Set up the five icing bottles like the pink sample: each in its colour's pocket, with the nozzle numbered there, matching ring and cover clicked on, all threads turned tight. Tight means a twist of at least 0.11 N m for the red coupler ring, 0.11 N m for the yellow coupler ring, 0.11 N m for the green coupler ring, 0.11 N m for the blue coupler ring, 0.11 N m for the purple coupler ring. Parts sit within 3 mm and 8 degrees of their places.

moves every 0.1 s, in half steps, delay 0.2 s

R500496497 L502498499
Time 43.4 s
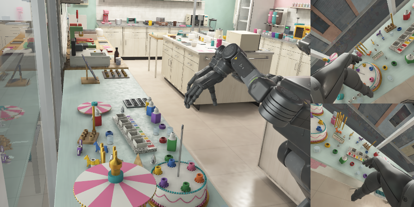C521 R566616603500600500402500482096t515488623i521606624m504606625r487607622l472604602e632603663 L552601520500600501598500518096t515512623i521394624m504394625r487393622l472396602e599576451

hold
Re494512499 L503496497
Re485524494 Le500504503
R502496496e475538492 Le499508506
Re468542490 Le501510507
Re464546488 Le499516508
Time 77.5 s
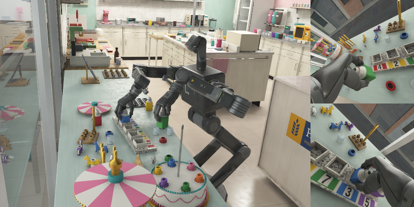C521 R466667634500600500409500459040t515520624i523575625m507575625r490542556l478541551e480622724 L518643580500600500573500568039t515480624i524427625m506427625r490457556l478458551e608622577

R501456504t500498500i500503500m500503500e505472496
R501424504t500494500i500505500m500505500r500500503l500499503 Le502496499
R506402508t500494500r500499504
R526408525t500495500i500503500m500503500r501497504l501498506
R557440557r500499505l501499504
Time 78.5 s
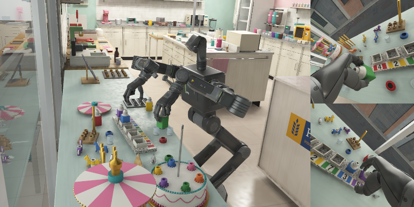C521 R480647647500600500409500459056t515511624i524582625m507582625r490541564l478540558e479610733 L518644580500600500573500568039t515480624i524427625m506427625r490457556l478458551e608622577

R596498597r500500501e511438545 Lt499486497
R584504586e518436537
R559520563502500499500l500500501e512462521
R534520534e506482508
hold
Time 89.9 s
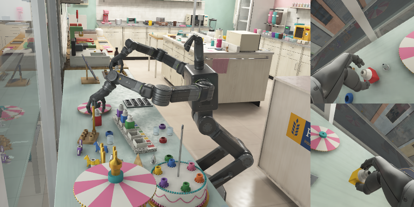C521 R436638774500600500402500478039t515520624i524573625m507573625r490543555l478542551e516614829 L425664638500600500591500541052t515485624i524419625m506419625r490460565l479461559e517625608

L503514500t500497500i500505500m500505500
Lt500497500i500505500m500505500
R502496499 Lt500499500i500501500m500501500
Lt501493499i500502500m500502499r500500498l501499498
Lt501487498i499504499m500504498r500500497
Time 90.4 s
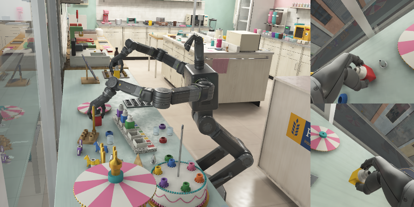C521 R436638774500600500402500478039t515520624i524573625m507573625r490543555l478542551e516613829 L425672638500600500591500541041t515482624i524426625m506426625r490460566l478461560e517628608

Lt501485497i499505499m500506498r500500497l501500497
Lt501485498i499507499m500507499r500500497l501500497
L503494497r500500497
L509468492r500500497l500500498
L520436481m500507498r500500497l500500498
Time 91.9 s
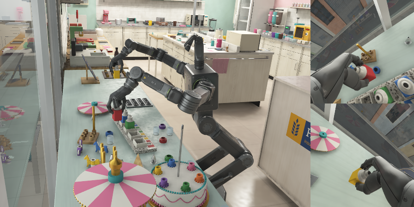C521 R436637774500600500402500478039t515520624i524573625m507573625r490543555l478542551e516613829 L461647604500600500592500540039t515480624i523426625m507426625r490458557l478459551e550622583

L603534402
L597536410500502500500
L578534428
L556528451
L529518476
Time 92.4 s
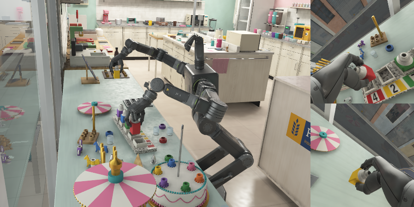C521 R436637774500600500402500478039t515520624i524573625m507573625r490543555l478542551e516613829 L486654579500600500592500539039t515480624i523426625m507426625r490458556l478458551e581629577

hold
hold
hold
Rt501514498
Ri498492499
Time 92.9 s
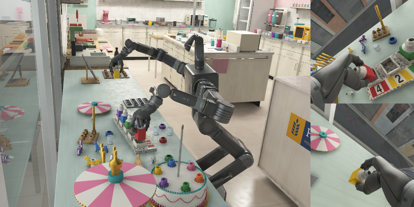C521 R436638774500600500402500478039t515520624i524573625m507573625r490543555l478542551e516613829 L491658575500600500592500539039t515480624i523426625m507426625r490458556l478458551e590630577

hold
L501494504
hold
hold
hold
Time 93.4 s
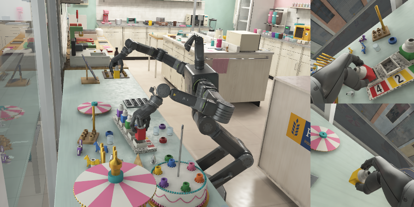C521 R436637774500600500402500478039t515519624i523573626m507573625r490543555l478542551e516613829 L491658575500600500592500539039t515480624i523426625m507426625r490458556l478458551e590630577

L503504500500502500500
L502514499500504500500
L502522499500504500500
L503522500
L503522500
L503524500
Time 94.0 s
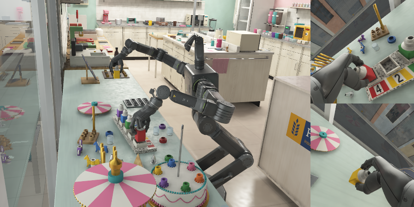C521 R436637774500600500402500478039t515519624i523573626m507573625r490543555l478542551e516613829 L491660575500600500593500537039t515480624i523426625m507426625r490458556l478458551e590630577

L501522502
L501518502t501489498i500505499m499505499r500499500
L503510503t500496500i500502500m500502500r500499500
Lt500501500i500499500m500499500r500501500
Lt500501500i500499500r500501500
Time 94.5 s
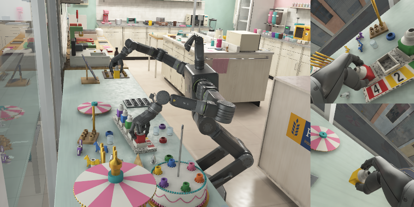C521 R436637774500600500402500478039t515519624i523573626m507573625r490543555l478542551e516613829 L491667574500600500593500537039t515480624i523426625m506426625r490458556l478458551e591631577

Ri500492498m499494499 L501496502t500502500i500498500m500498500
L501470502t500502500i500498500m500498500
L501438502t500506500i500495500m500495500r500500501l500501501
L501408507t500506500i500494500m500494500r500501504l500500503
L498402520500502500500l500501504
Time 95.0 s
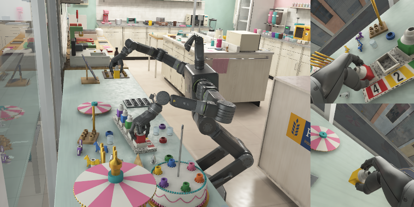C521 R436638774500600500402500478039t515519624i524573625m506573625r490543555l478542551e516613829 L491666575500600500593500537044t515483625i524423626m506423626r490458556l478458551e591631577

L491424559500504500500r500501506l501502506
L483454602500508500500l501502503
L479480632499510498500r500500504l500500502
L477488638499510498500r500500502l500500502
L478494640500510500500m500501500r500500502
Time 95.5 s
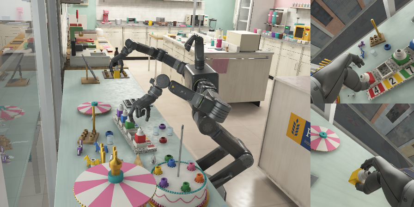C521 R436637774500600500402500478039t515519624i524573625m506573625r490543555l478542551e516613829 L489648585500600500594500534056t514488625i524418626m506417626r490460563l478460557e583629577

L478494637500510500500t501499500l501501502
L478494640500510500500i500501500
L476492641500510500500
L476492641501510502500e405446532
Rt500515497m500494498 L478492640503510500500e408436539
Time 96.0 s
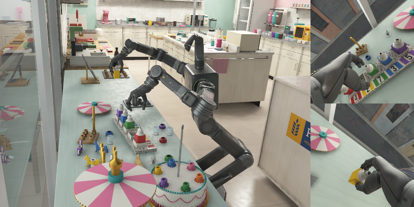C521 R436637774500600500402500478039t515519624i524573625m506573625r490543555l478542551e516613829 L483646619500600499596500526055t515488625i524418626m506418626r490460566l479461560e564627579

L480490639500510500500
L480496639500510500500
L477494638501510502500
L477494636503510500500m500501500
L478492637502510499500e406468596
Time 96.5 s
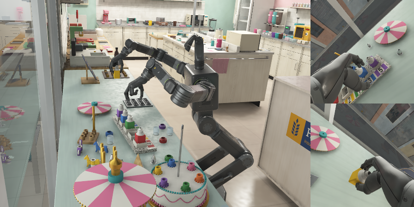C521 R436637774500600500402500478039t514519624i524573625m506573625r490543555l478542551e516613829 L477645654500600499598500518055t515488625i524418626m506418626r490460566l479461560e538616591

L480492636500510500500e416468600
L479492634501510502500e424472606
L481498625501508502500
L485506595501506502500
L492516563501506502500
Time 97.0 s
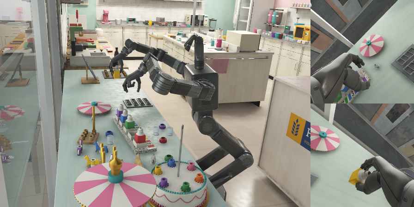C521 R436638774500600500402500478039t514519624i524573625m506573625r490543555l478542551e516613829 L472643688500600500600500510054t515488625i524418626m506419626r490460566l479461560e516609614

L497514528
L501506507
hold
hold
hold
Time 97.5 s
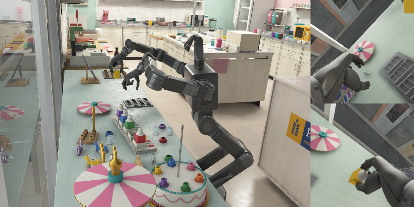C521 R436638774500600500402500478039t514519624i524573625m506573625r490543555l478542551e516613829 L469646703500600500600500506054t515488625i524418626m506419626r490460566l479461560e509609627

hold
hold
L503498495
hold
hold
hold
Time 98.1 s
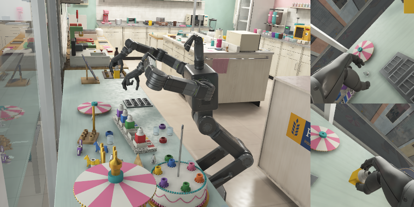C521 R436638774500600500402500478039t514519624i524573625m506573625r490543555l478542551e516613829 L469646703500600500600500506054t515488625i524418626m506419626r490460566l479461560e509609626

Rt502515497
B499503500
B498510501
L503498495 B497517503
B496524504
B495531505
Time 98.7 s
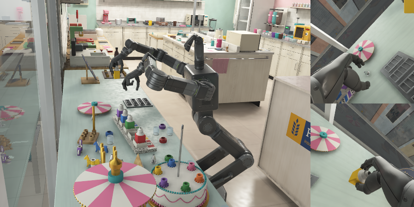C521 R436638772500600499402500478039t515519624i524573625m506573625r490543555l478542551e517613827 L470646701500600500600500506054t515488625i524418626m506419626r490460566l479461560e510609625

B494538506
B493544507
B492549507
B491554508
B490559509
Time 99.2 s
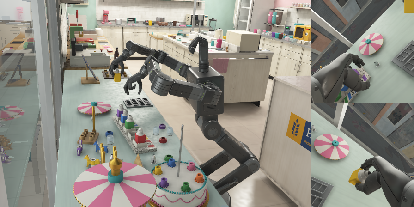C521 R440638750500600500403500476039t515519624i524573625m506573625r490543555l478542551e519613809 L475646679500600500600500508054t515488625i524418626m506419626r490460566l479461560e516609606

B489564510
B489568511
B488570511
B488572511
B487572511
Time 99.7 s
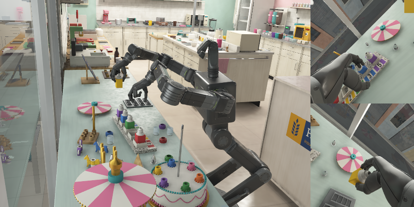C521 R448638713500600500404500472039t515519624i524573625m506573625r490543555l478542551e524613776 L485646643500600500599500512054t515488625i524418626m506419626r490460566l479461560e528609573

B487573512
B487574512
B488574511
B488574511
B488571511
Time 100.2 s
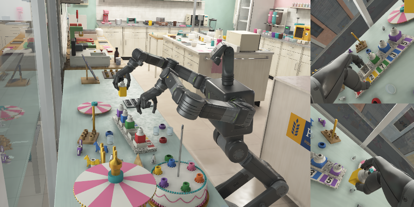C521 R459638670500600500405500468039t515519624i524573625m506573625r490543555l478542551e532613737 L499646602500600500599500516054t515488625i524418626m506419626r490460566l479461560e545609534

B488568511
B489565510
B489562509
B490556509
B491552508
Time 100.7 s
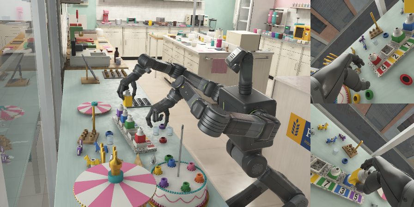C521 R471637630500600500406500465039t515519624i524573625m506573625r490543555l478542551e542613698 L514646563500600500598500520054t515488625i524418626m506419626r490460566l479461560e562609497

B493547507
B494540506
B494533506
B495527505
B497521503
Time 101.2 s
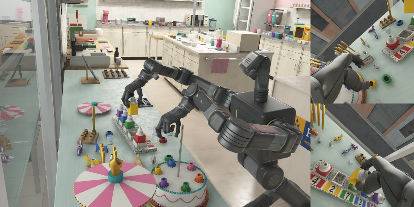C521 R480637602500600500407500462039t515519624i524573625m506573625r490543555l478542551e549613672 L524646537500600501598500522054t515488625i524418626m506419626r490460566l479461560e575609470

B498514502
hold
hold
hold
hold
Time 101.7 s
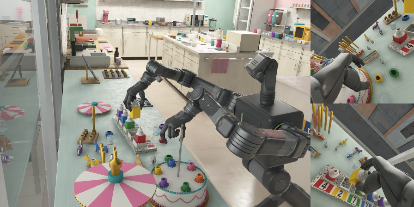C521 R483637593500600500408500461039t515519624i524573625m506573625r490543555l478542551e552613662 L528646528500600501597500523054t515488625i524418626m506419626r490460566l479461560e581609461

hold
hold
hold
hold
hold
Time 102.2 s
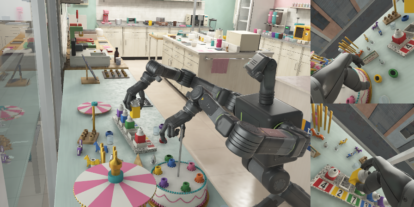C521 R483638594500600500408500461039t515519624i524573625m506573625r490543555l478542551e552613662 L528646529500600500597500523054t515488625i524418626m506419626r490460566l479461560e581609461

R503520500 L503526500
R504544499 L504558499
R504572499 L506592501
R503580500 L504602502
R504574502 L504596502e492548496
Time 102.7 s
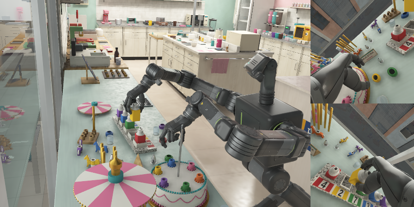C521 R483643594500600500408500461039t515519624i524573625m506573625r490543555l478542551e553615663 L528654529500600500597500523054t515488625i524418626m506419626r490460566l479461560e580612460

R504554502 L503570500e494534499
R504524499 L503534497e499516498
hold
R503496497 L503498497
hold
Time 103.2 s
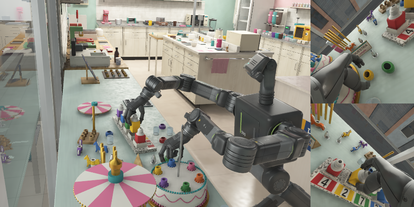C521 R483658595500600500408500461039t515519624i524573625m506573625r490543555l478542551e553622666 L528671530500600500597500523054t515488625i524418626m506419626r490460566l479461560e578622460

hold
R502504499500498500500 L502512499t500499500m500501500
R503514497500496500500 L502526496t500494499i500503499m500503499r500500499l500500499
R503520497 L502536496t500498500i500502500m500503500r500501500
R503520497 L502534496t500496500i500505500m500505500r500501500
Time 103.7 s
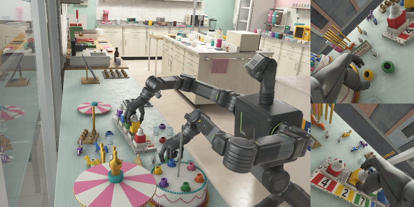C521 R483659594500600500408500461039t515519624i524573625m506573625r490543555l478542551e553622666 L528673530500600500597500523053t515487625i524419626m506420626r490460566l479461560e578622460

R502522499 L502526499t500496500i500505500m500505500r500500501
R503524500 L503518500i500505500m500505500r500499500l500500501
R503522500e500502500 Lt499496500i500505500m500505500
R503516497t501511498i499494499m500495499 Lt499497500i500505500m500505500
R503508497t500504500i500498500m500498500 L503498497t500496500i500505500m500505500
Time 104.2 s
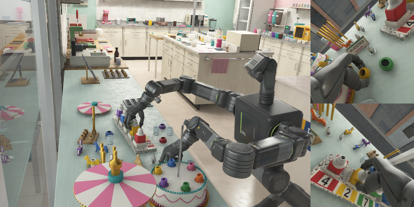C521 R483665594500600500408500460039t515519624i524573625m506573625r490543555l478542551e554624666 L528680529500600500597500523039t516481624i524426625m506427625r490460566l478461560e578627459

R503504497t500499500i500501500m500501500 Lt500501500i500505500m500501500
Rt500499500i500501500m500501500 Li500505500m500499500
R503494500t500498500i500502500m500502500 L502492499t500496499i500501499m500502499l501500499
R503468500t500498500i500502500m500502500 L502466499t501488498i500501499m500505498r500500498l501500498
R503434497t500498500i500502500m500502500 L503432497t501489499m500505499r500500497l501500497
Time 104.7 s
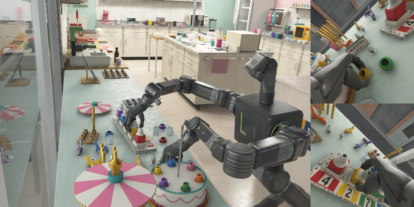C521 R483667594500600500409500460042t515518624i524575626m506575626r490543555l478542551e554624667 L528680529500600500597500523035t515481624i524432626m506430626r490460566l478461560e578627459

R501404489500502500500t500495500i500506500m500506500r500498504l500498503 L512400490t501493499i499503500m500504499r500500497e512444493
R503398472500504500500t500501500i500501500m500500499l500499503 L525386480t501492499i499504500m500505499r500500497l501500497e521434488
R502428431500512500500t500502500i500499500m500499500r500498507l501498506 L545384457t501491498i499505499m500506498r500500497e542438463
R501462385500520500500t500504500i500497500m500497500r500499508l501498507 L563392435t500490498r500500497l500500498e561450445
R498494359502526499500t500505500i500495500m500495500r500499506l501499505 L577428408t500489498i499505499r500500497l500500498e583472424
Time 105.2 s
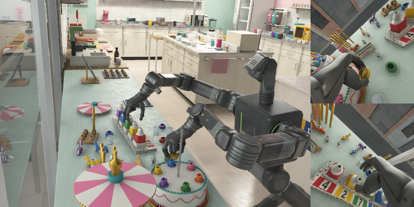C521 R483650591500600499408500462049t515515625i524579626m506579625r490541559l478541554e552619664 L531661527500600500597500523033t515478624i524431626m506431625r490460562l479461556e580618458

R497506352503528500500i500498499m500498499r500500502e447472376 L579460388t500488498i499505499m500506498l500500498
R499526361501528502500t500501500i500497500m500498500r500500501e455484374 L573482375t501486497i499506499m500507498r500499497l500499498
R499542373501524502500t500502500i500498500m500499500e465498379 L564490367
R500552409500518500500t500507499i500496500m500496500r500500499l500500499e476512408 L549492364l500499499
R500548443498512501500t500502500i500499500m500499500r500500499l501500500 L534496368r500499499l500499499
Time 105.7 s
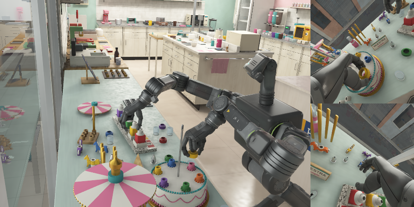C521 R482651558500600500401500483040t515520625i524574625m506574625r490540566l479539559e540612637 L548647502499600500597501523032t515478624i523431625m506431625r490459558l479460553e602613439

R499530477t500499500m500499500r500499500l500500501 L519494391
R501512494r500500501l500500501 L511496419
L504496458r499499499l500499499
R501498504
hold
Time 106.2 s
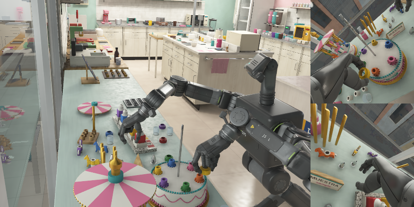C521 R481659547500600500400500490036t515521624i524572625m506572625r490540566l479539560e536615623 L554647474500600501597500523032t515478624i523431625m506431625r490458557l478459551e631621426

L501498502
hold
hold
L501498504
R501496504 L501498507
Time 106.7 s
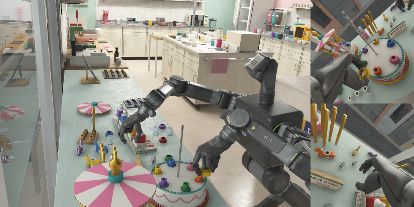C521 R481659547500600500401500490036t515521624i524572625m506572625r490540566l479539560e536615623 L554647473500600500597500523032t515478624i523431625m506431625r490458556l478458551e632622425

R501496507
hold
hold
hold
L484490487
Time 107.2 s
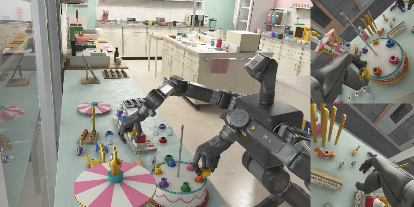C521 R481659547500600500401500490036t515521624i524572625m506572625r490540566l479539560e536615624 L554647474500600500597500523032t515478624i523431625m506431625r490458556l478458551e632621425

L465482467
L444474448
L432470437
L424468430e468488508
R501498502 L427468430
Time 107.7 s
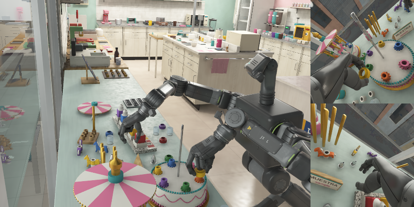C521 R481659547500600500401500490036t515521624i524572625m506572625r490540566l479539560e536615624 L546643466500600500597500523032t515478624i523431625m506431625r490458556l478458551e630621426

L443474443
L461480462
L480488482t500487497i500507498r500499500
hold
R503498503
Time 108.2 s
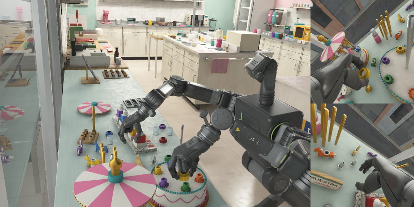C521 R481659547500600500401500490036t515521624i524572625m506572625r490540566l479539560e536615624 L531638452500600501597500523032t515478624i523431625m506431625r490458556l478458551e623619428

hold
hold
B500497504
B502487516
B504473534
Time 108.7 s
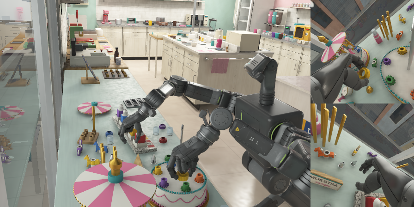C521 R481659547500600500401500490036t515521624i524572625m506572625r490540566l479539560e536615624 L531637452500600500597500523032t514478624i524432625m507431625r490457556l478458551e622619428

B506460551
B508450562
B509446567
L500498500 B509446567
B508452561
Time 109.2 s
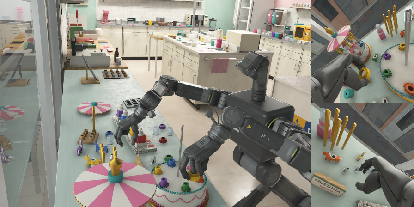C521 R478659539500600500403500474036t515521624i524572625m506572625r490540566l479539560e522615624 L542637453500600500592500538032t514478624i524432625m507431625r490457556l478458551e633619440

B506461550
Lt502486498 B504473535
B502487517
hold
hold
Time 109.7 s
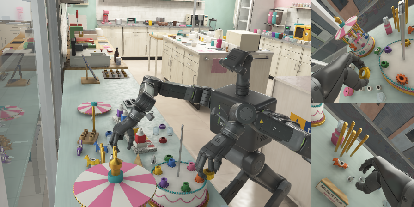C521 R475659529500600500410500457036t515521624i524572625m506572625r490540566l479539560e502615619 L553637455500600500584500554032t515478624i524432625m507431625r490457556l478458551e647619462

hold
hold
hold
hold
hold
